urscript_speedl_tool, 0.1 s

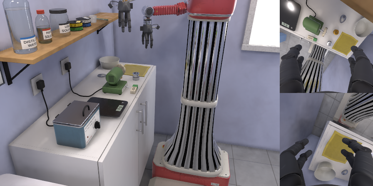R 54 498 1800, 0 100 0, 20 0 -98, 90, tips 18 -55 147, 18 51 147, -18 51 147, -18 -51 147. L -90 306 1477, -1 100 0, -20 0 98, 126, tips 18 74 147, 18 -74 147, -18 -74 147, -18 74 147. Camera 1460, 0 45 89, 100 0 0

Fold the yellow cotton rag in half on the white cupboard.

speedl(in_tool([-0.054, 0.118, 0.048, 0.02, -0.02, -0.73]), a=5) # right
rq_move(105) # right
set_thumb([0.000, 0.023, 0.000]) # right
set_index([0.000, -0.031, 0.000]) # right
set_middle([0.000, -0.031, 0.000]) # right
set_ring([0.000, 0.031, 0.000]) # right
speedl(in_tool([-0.118, -0.076, 0.033, 0.02, -0.07, -0.75]), a=5) # left
rq_move(0) # left
set_thumb([0.000, 0.000, 0.000]) # left
set_index([0.000, 0.000, 0.000]) # left
set_middle([0.000, 0.000, 0.000]) # left
set_ring([0.000, 0.000, 0.000]) # left
